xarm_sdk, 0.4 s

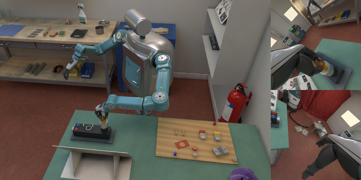R 472 -315 249, 0 0 -100, 100 0 0, 96, tips 15 -12 123, 21 106 124, 4 106 125. L 475 176 199, 0 1 -100, -46 89 0, 16, tips 15 -32 124, 24 -63 126, 6 -62 125. Base. Camera 866 1158 1283, -43 -64 -64, -83 56 -1
right.set_servo_cartesian([471.6, -315.0, 249.2, 180.0, 0.0, 90.0])
right.set_gripper_position(850)
right.move_thumb(15.0, -12.0, 123.1)
right.move_index(21.2, 105.6, 124.3)
right.move_middle(4.0, 106.3, 125.3)
left.set_servo_cartesian([474.9, 175.5, 198.9, 179.8, 0.3, -152.6])
left.set_gripper_position(139)
left.move_thumb(15.5, -32.1, 123.9)
left.move_index(24.1, -63.3, 125.5)
left.move_middle(6.0, -62.4, 125.2)
base.move(0.0, 0.0, 0.0)

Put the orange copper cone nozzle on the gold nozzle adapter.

right.set_servo_cartesian([471.7, -314.8, 249.2, 180.0, 0.0, 90.0])
left.set_servo_cartesian([475.2, 175.7, 198.0, 179.8, -0.1, -196.4])
left.set_gripper_position(8)
left.move_thumb(16.5, -46.5, 119.2)
left.move_index(22.4, -54.3, 122.9)
left.move_middle(6.0, -56.1, 122.9)
